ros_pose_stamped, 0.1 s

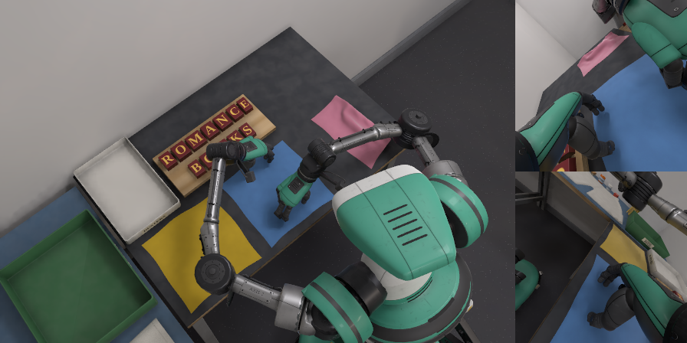R 419 55 25, -1 1 -100, 0 100 1, 60, tips 15 10 124, 24 84 125, 6 84 125, -10 41 66, -21 39 60. L 596 46 27, -1 -1 -100, 1 100 -1, 60, tips 15 -10 124, 23 -85 126, 6 -84 125, -10 -40 66, -22 -39 59. Base. Camera -13 478 1520, 36 -25 -90, -63 -77 -4
right_pose: {position: {x: 0.4189, y: 0.0547, z: 0.0249}, orientation: {x: 0.001, y: -1.000, z: -0.004, w: 0.005}}
right_gripper: {position: 0.0596}
right_thumb: {thumb_x: 0.0151, thumb_y: 0.0096, thumb_z: 0.1242}
right_index: {index_x: 0.0237, index_y: 0.0845, index_z: 0.1250}
right_middle: {middle_x: 0.0062, middle_y: 0.0840, middle_z: 0.1250}
right_ring: {ring_x: -0.0099, ring_y: 0.0406, ring_z: 0.0656}
right_little: {little_x: -0.0211, little_y: 0.0394, little_z: 0.0597}
left_pose: {position: {x: 0.5962, y: 0.0462, z: 0.0274}, orientation: {x: -0.004, y: -1.000, z: 0.003, w: 0.005}}
left_gripper: {position: 0.0595}
left_thumb: {thumb_x: 0.0148, thumb_y: -0.0097, thumb_z: 0.1242}
left_index: {index_x: 0.0234, index_y: -0.0845, index_z: 0.1255}
left_middle: {middle_x: 0.0063, middle_y: -0.0839, middle_z: 0.1252}
left_ring: {ring_x: -0.0099, ring_y: -0.0401, ring_z: 0.0659}
left_little: {little_x: -0.0216, little_y: -0.0390, little_z: 0.0595}
base: {forward: 0.0000, left: 0.0000, turn_left: 0.000}

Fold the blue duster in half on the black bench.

right_pose: {position: {x: 0.4195, y: 0.0544, z: 0.0218}, orientation: {x: 0.001, y: -1.000, z: -0.005, w: 0.005}}
right_gripper: {position: 0.0600}
right_thumb: {thumb_x: 0.0151, thumb_y: 0.0094, thumb_z: 0.1241}
right_index: {index_x: 0.0237, index_y: 0.0847, index_z: 0.1250}
right_middle: {middle_x: 0.0062, middle_y: 0.0842, middle_z: 0.1250}
right_little: {little_x: -0.0208, little_y: 0.0395, little_z: 0.0598}
left_pose: {position: {x: 0.5967, y: 0.0461, z: 0.0244}, orientation: {x: -0.004, y: -1.000, z: 0.003, w: 0.005}}
left_thumb: {thumb_x: 0.0149, thumb_y: -0.0091, thumb_z: 0.1241}
left_index: {index_x: 0.0234, index_y: -0.0847, index_z: 0.1255}
left_middle: {middle_x: 0.0063, middle_y: -0.0841, middle_z: 0.1252}
left_ring: {ring_x: -0.0099, ring_y: -0.0400, ring_z: 0.0659}
left_little: {little_x: -0.0209, little_y: -0.0388, little_z: 0.0592}
base: {forward: 0.0000, left: 0.0001, turn_left: 0.000}
